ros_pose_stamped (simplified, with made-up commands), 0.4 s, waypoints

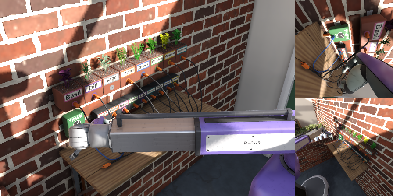R 669 286 167, -17 -66 -73, 92 -37 12, 6, tips 15 30 122, 16 66 122, 6 36 87, -9 32 78, -18 32 70. Base. Camera -27 817 878, 58 -62 -53, -73 -68 0
pose: {position: {x: 0.6686, y: 0.2863, z: 0.1668}, orientation: {x: 0.782, y: 0.504, z: -0.271, w: 0.249}}
gripper: {position: 0.0062}
thumb: {thumb_x: 0.0151, thumb_y: 0.0299, thumb_z: 0.1220}
index: {index_x: 0.0157, index_y: 0.0657, index_z: 0.1223}
middle: {middle_x: 0.0061, middle_y: 0.0363, middle_z: 0.0870}
ring: {ring_x: -0.0086, ring_y: 0.0315, ring_z: 0.0785}
little: {little_x: -0.0182, little_y: 0.0321, little_z: 0.0704}
base: {forward: 0.0000, left: 0.0000, turn_left: 0.000}

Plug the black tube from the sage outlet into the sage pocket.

pose: {position: {x: 0.6934, y: 0.3496, z: 0.0808}, orientation: {x: 0.697, y: 0.557, z: -0.360, w: 0.273}}
gripper: {position: 0.0064}
thumb: {thumb_x: 0.0150, thumb_y: 0.0294, thumb_z: 0.1219}
index: {index_x: 0.0150, index_y: 0.0667, index_z: 0.1229}
middle: {middle_x: 0.0059, middle_y: 0.0363, middle_z: 0.0867}
ring: {ring_x: -0.0087, ring_y: 0.0313, ring_z: 0.0779}
little: {little_x: -0.0174, little_y: 0.0326, little_z: 0.0706}
base: {forward: 0.0000, left: 0.0001, turn_left: 0.000}
